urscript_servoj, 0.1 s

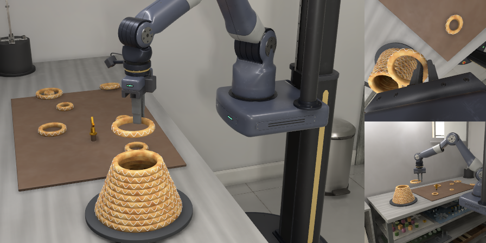R joints -33 46 63 -1 72 66, 522 297 180, 0 -1 -100, -54 -84 1, 15. Torso joints 526. Base. Camera 808 1578 725, -28 -88 -39, -95 30 0
servoj([-0.5753, 0.7959, 1.0935, -0.0106, 1.2541, 1.1457])
rq_move(221)
set_torso([0.526])
set_base([0.000, 0.000, 0.0000])

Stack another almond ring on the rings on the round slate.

servoj([-0.6537, 0.9073, 0.8594, -0.0050, 1.3709, 1.1962])
rq_move(255)
set_base([0.000, 0.000, -0.0003])
